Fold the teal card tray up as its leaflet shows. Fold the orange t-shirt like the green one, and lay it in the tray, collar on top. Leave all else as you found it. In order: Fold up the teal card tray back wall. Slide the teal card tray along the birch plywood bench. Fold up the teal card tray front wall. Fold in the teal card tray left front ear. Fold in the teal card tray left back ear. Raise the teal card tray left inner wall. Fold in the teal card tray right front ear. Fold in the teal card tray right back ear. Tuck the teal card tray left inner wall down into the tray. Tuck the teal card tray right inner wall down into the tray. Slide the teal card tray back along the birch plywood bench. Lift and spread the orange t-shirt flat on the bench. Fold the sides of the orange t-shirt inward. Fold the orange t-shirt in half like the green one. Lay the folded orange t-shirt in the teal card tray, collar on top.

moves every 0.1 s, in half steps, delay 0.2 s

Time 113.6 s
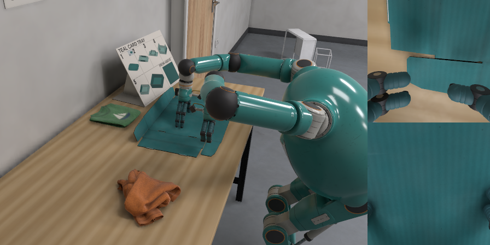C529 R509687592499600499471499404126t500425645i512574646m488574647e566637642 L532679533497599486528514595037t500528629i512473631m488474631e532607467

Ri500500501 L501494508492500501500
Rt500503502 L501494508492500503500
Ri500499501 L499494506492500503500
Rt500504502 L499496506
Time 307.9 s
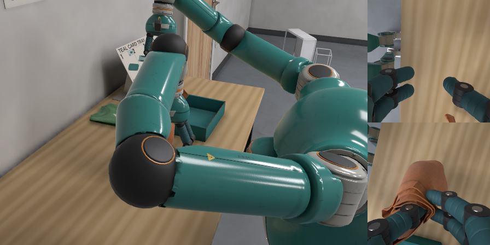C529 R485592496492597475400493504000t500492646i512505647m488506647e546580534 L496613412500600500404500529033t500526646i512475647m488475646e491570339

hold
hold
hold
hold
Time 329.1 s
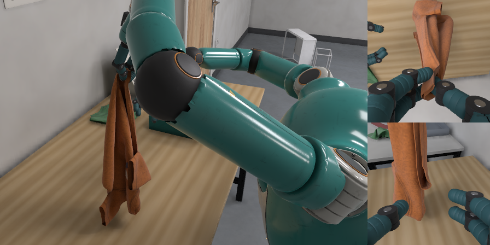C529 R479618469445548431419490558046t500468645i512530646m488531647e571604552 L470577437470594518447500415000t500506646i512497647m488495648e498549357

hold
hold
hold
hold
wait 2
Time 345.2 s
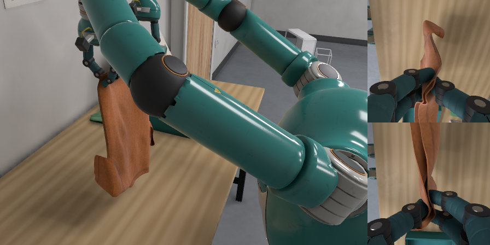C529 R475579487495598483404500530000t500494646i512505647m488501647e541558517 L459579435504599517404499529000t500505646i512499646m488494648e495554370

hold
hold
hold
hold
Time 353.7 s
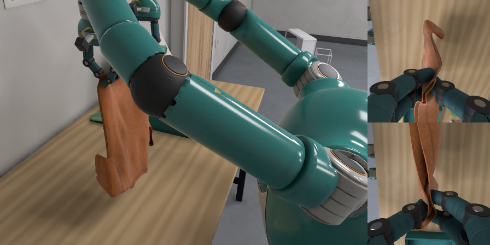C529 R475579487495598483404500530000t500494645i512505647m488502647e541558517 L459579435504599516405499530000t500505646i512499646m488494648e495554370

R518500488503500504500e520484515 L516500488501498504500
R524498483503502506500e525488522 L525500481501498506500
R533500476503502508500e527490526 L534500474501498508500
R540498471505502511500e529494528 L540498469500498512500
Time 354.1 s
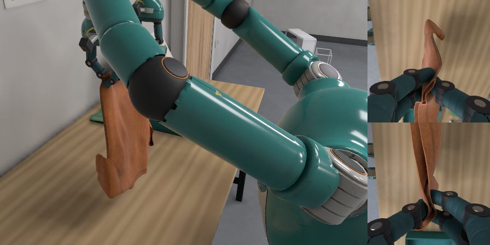C529 R478580485493599485405497530000t500494645i512505647m488502647e543556519 L462579433502599517404497529000t500505646i512499646m488494648e495554367

R549498466507502511500e529494526 L547498464502498514500
R553500463506502513500e529490522 L552500460502498514500e518488428
R558498459506502513500 L556498457502498514500
R560496456508502515500 L561496454502498516500
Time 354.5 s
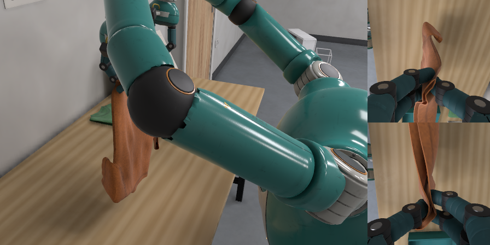C529 R487579478484598489406488531000t500494645i512505647m488502647e549555525 L471579426492598518405487527000t500505646i512499646m488494648e496553353

R562498456508502515500 L563498452502498516500
R564498456508502515500 L563498452502498516500
R562498456508502515500 L561498454502498516500
R560498456506502515500 L561498454502498516500
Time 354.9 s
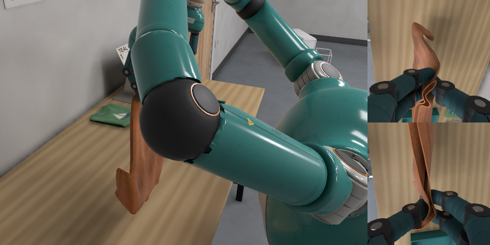C529 R500579469472596496408475531000t500494645i512505647m488502647e556551528 L484578416479596519407475525000t500505646i512499646m488494648e502551338

R558498457506502513500e516472488 L558500455502500516500
R554498461506502513500e514470484 L554500459500500514500
R549498466507502511500e512472483 L547500464500498512500
R542500469507502511500e509474481 L542500469501498510500
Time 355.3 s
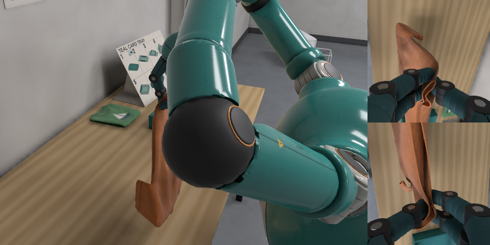C529 R512578459461592501413463531000t500494645i512505647m488502647e560546527 L496578406466592521411462524000t500505646i512499646m488494648e509550325

R534500474505500509500 L534498474501500510500
R527498479503500506500 L527498477501500508500
R520498487501500504500 L520500485499500504500
R511500491 L511500491
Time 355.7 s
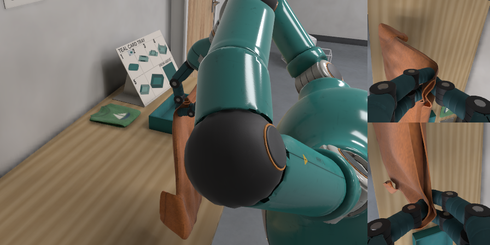C529 R521578453454589506416455530000t500494645i512505647m488502647e562540523 L505577399458588522414454522000t500505646i512499646m488494648e514550318

R504500497
L500500500500500500500
hold
hold
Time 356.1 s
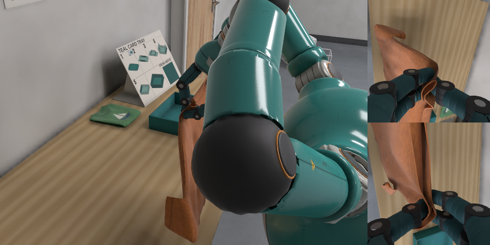C529 R523578451453588506417453530000t500494645i512505647m488502647e562539521 L507577397457588521415453522000t500505646i512499647m488494648e516550316

hold
hold
hold
hold
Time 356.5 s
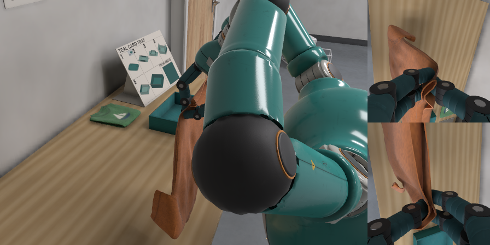C529 R523578451453588506417454530000t500494645i512505647m488502647e562539521 L507577397457588521415453522000t500505646i512499647m488494648e516550316

hold
R498506502e494506499 L500504502
R494522503500500498500e464534501 L494522503500500498500e464532515
R492542503501500496500e437562502 L492542503498500498500e436562528
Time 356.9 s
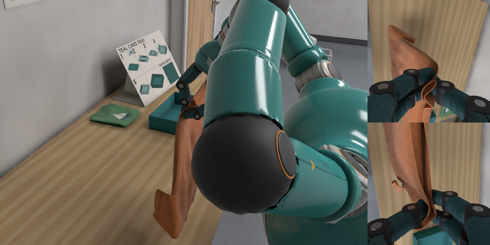C529 R523578451453588506417454530000t500494645i512505647m488502647e562539521 L507577397457588521415453522000t500505646i512499647m488494648e516550316

R492552501e434574499 L490552501e429578535
R498548500e442570494 L498548498e434578538
R508534497501500504500e455558490 L508536497502500502500e445566537
R510522497501500504500e467544488 L510524497502500502500e457552539
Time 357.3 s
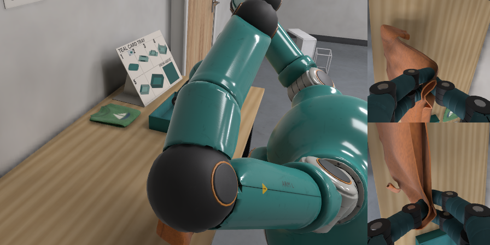C529 R521588452455589506415456530000t500494645i512505647m488502647e551550522 L505587398459589520414455523000t500505646i512499646m488494648e505561321

R508508497501500504500e480530487 L508508497500500502500e469534534
R504498499 L504498499500500502500e485512522
hold
hold
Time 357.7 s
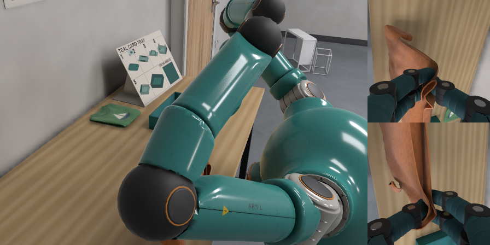C529 R523592451453588506417453530000t500494645i512505647m488502647e544561520 L507591397457588521415453522000t500505646i512499647m488494648e496573329

hold
hold
hold
hold
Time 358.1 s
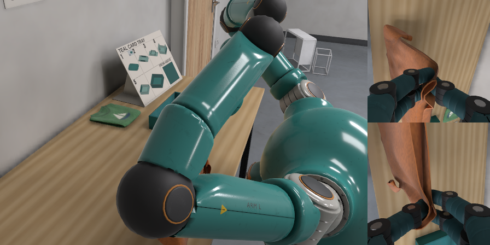C529 R523591451453588506417453530000t500494645i512505647m488502647e544560519 L507591397457588521415453522000t500505646i512499647m488494648e495573330

hold
hold
hold
hold
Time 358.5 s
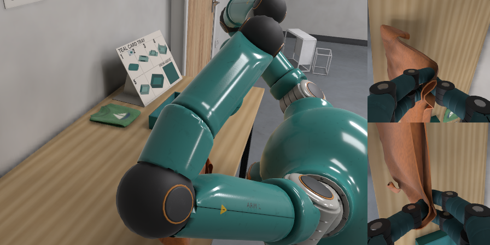C529 R523591451453588506417453530000t500494645i512505647m488502647e544560519 L507591397457588521415453522000t500505646i512499647m488494648e495573330

hold
hold
hold
hold
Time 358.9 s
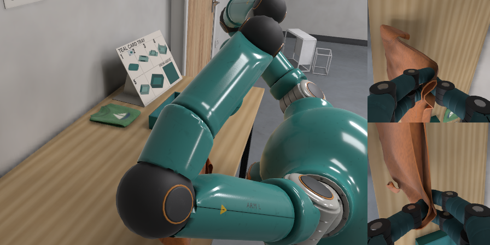C529 R523591451453588506417453530000t500494645i512505647m488502647e544560519 L507591397457588521415453522000t500505646i512499647m488494648e495573330

hold
hold
hold
hold
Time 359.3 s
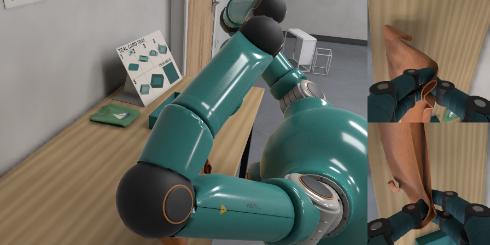C529 R523591451453588506417453530000t500494645i512505647m488502647e544560519 L507591397457588521415453522000t500505646i512499647m488494648e495573330

hold
hold
hold
hold
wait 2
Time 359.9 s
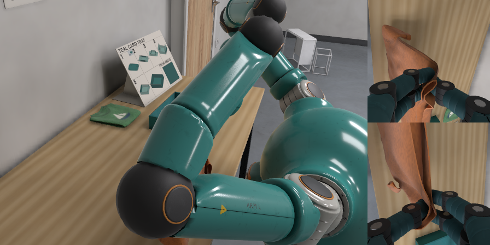C529 R523591451453588506417453530000t500494645i512505647m488502647e544560519 L507591397457588521415453522000t500505646i512499647m488494648e495573330

hold
hold
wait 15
R498516500501500496500e503500504 L498516502498500498500e505500491
R496532501501500492500e511498510 L496532503495500495500e510500483
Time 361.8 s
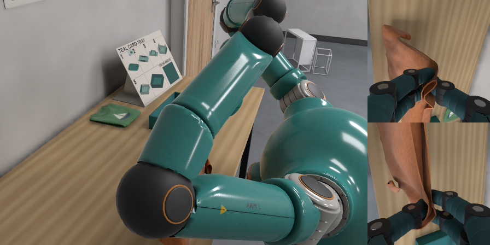C529 R523591451453588506417453530000t500494645i512505647m488502647e544560519 L507591397457588521415453522000t500505646i512499647m488494648e495573330

R491540509501500492500e516500516 L491538509495500493500e510502485
R486538516499500492500e515506522 L486536516497500494500e505502491
R478536525499500492500e510520530 L478536525497500494500e502496500
R473538535499498492500 L469538534495500493500e492498513
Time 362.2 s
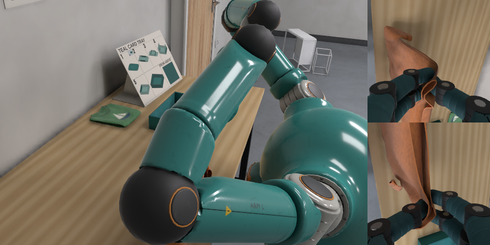C529 R522597452456590507415456529000t500495645i512505647m488501647e546560521 L506597398460590519413456524000t500505646i512499646m488494648e496573327

R468540540499498492500 L466538540497502494500
R466538544499500492500 L466538544497502494500
R464540546499500492500 L464538546497500494500
R461538547499500492500 L461538549497500492500
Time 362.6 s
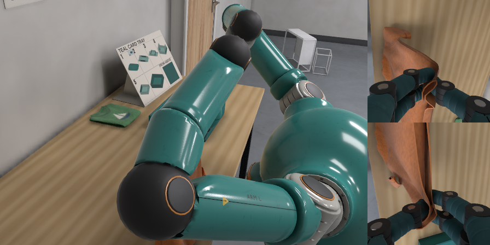C529 R517605459462592506412462529000t500495645i512505647m488502647e547566529 L500605405464592516411461525000t500505646i512499646m488494648e495574330

R461538549499500490500 L459538551495500491500
R457540549499500490500 L457538549495500493500
R454540544499500492500 L454540544497500494500
R453540538499500492500 L453540538497500494500
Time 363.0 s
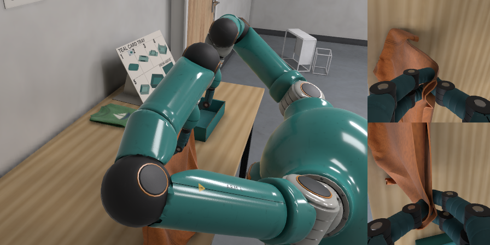C529 R508614469469595506410468529000t500495645i512505647m488502647e549575536 L492614416471595513409468527000t500505646i512499646m488494648e487578340

R451540534501500492500 L451540536497502494500
R449540532501498494500 L447540533497502494500
R448542527499498494500 L446542529497500496500
R446542525499500494500 L446542525497500496500
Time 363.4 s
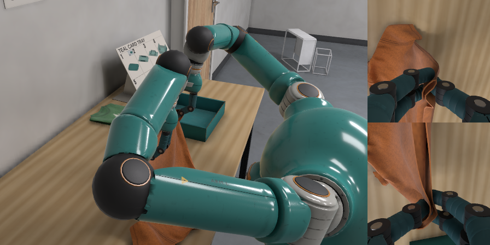C529 R498623478475597505408475529000t500495645i512505647m488502647e548583540 L482622425476597510408474528000t500505646i512499646m488494648e483584348

R447542521501500494500e479520491 L447542521497500496500
R447542519501500494500e479518489 L447540519497500496500e491520519
R447542517501500496500 L447542519497500496500e493516521
R447544519501500496500 L447542519
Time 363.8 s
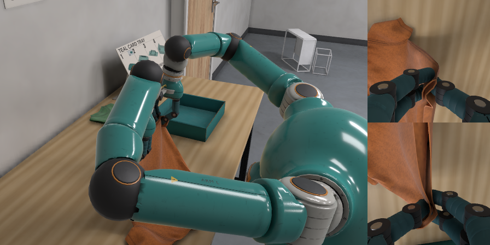C529 R487632484480598505406480529000t500495645i512505647m488502647e544589539 L470632430480598507407479529000t500505646i512499646m488494648e480591354

R447546517 L447546517498500498500
R448546515498500498500 L448546515499500496500
R448544515498500498500 L448544515501500496500
R450546514498500498500 L450546515500500498500
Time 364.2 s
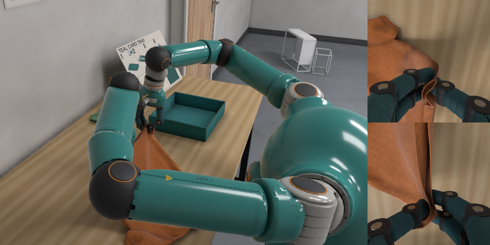C529 R475642488484599505406484529000t500495645i512505647m488502647e539594536 L459642434483599504406483529000t500505646i512499646m488495648e478595359

R452546514500500498500 L452546516500500498500
R452546514500500498500 L452546514500500498500
R454548514 L454546514
R454548514500500500500 L456548514498500500500
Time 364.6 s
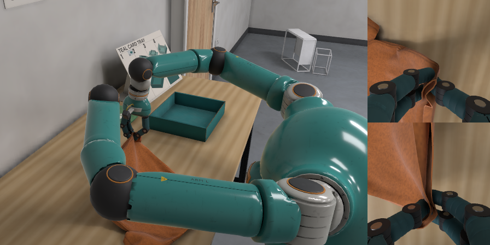C529 R464652491487599504405486529000t500495645i512505647m488502647e533600532 L448652438486599504405486529000t500505646i512499646m488495648e477601364

R456546512 L456546514
R460546513500500500500 L458546513500500498500
R462546511498500500500 L462548511
R462548509498500498500 L464548511
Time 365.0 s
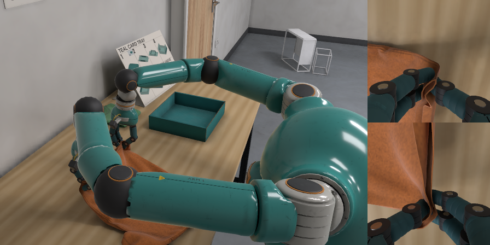C529 R454663494488599504405488529000t500495645i512505647m488502647e528606527 L438662441488599503405487529000t500505646i512499646m488495648e476607372

R464546509 L466544512500500500500
R468542510 L468542510
R473538508 L473538508500500500500
R477532507 L477532507500500500500
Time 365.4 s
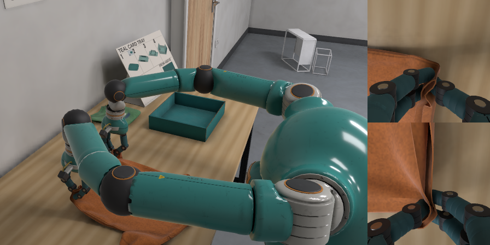C529 R446673497490599503405490529000t500495645i512505647m488502647e523612520 L430672443489599503405488529000t500505646i512499646m488495648e477612379

R479528507 L479528505
R481526506 L481526506
R483522504 L483522506
R487518504 L487520504
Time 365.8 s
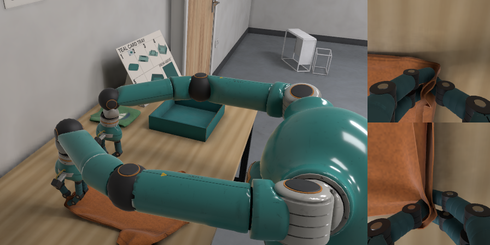C529 R441681499490599503405490529000t500495645i512505647m488502647e520617515 L424680445490599503405489529000t500505646i512499646m488495648e479616386

R492516503 L492516503
R492514501 L494512503
L494506501
hold
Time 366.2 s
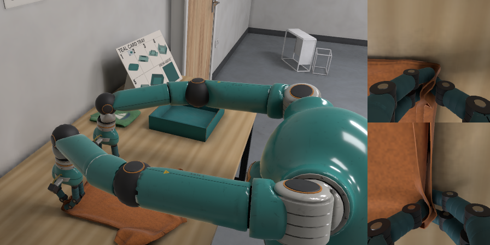C529 R438685499490599503405490529000t500495645i512505647m488502647e518619510 L422684446489599503405489529000t500505646i512499646m488495648e481619392

L500500500
hold
hold
hold
